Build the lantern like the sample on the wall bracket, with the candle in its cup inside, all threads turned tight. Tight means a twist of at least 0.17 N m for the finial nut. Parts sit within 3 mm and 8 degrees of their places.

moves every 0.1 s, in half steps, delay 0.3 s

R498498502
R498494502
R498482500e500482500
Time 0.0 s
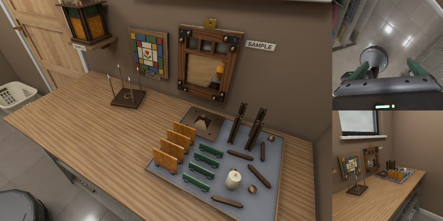C541 R338593259500600500518500402110e267497307

R498466500e502464500
R500452500e500454500
R498444502e496456501
R498448502e496458503
R498458502e500460500
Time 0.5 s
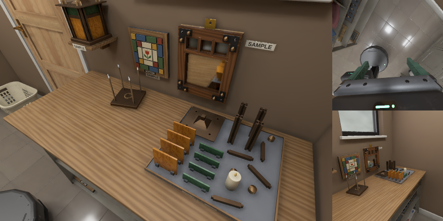C541 R338588259500600500518500402110e267494307

R498462500e502460500
R498460500e500458500
R498460502e502458500
R498470502e506460499
hold
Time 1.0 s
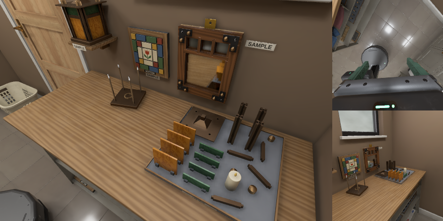C541 R338576259500600500518500402110e267482307

hold
hold
hold
hold
hold
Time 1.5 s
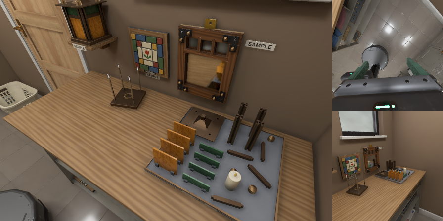C541 R338571259500600500518500402110e268475307

B502498502
B505493505
B508488509
B511483512
B515479516
B518474519
